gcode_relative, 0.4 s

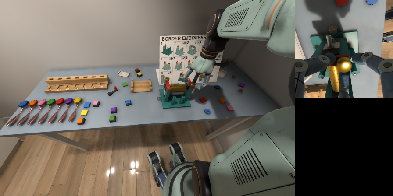R 338 -159 149, -2 2 -100, -62 78 3, 32, tips 0 -24 147, 21 12 146, -21 12 147. Base. Camera 77 185 507, 57 -20 -80, -34 -94 0

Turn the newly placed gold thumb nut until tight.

G91 G1 X0.2 Y0.0 Z-0.3 A0.3 B0.0 C4.0 S7.2
M100 (thumb) 0.0 6.6 0.0
M100 (index) -4.8 -3.5 0.1
M100 (middle) 6.0 -3.5 0.2
